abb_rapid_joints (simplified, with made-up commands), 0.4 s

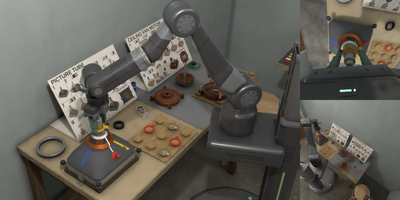R joints -28 45 73 0 63 41, 590 205 208, -1 -1 -100, -23 -97 1, 57. Torso joints 493. Base. Camera 152 1361 1198, 16 -80 -58, -98 -20 0
MoveAbsJ [-27.8,45.1,72.6,-0.2,62.8,40.9], v10, fine, tool0;
g_MoveTo 56.6;
Set_torso [493.3];
Set_base [0.0,0.0,0.0];

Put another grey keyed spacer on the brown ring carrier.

MoveAbsJ [-27.9,43.1,71.1,-0.2,66.3,41.0], v80, fine, tool0;
Set_base [0.1,0.0,0.0];
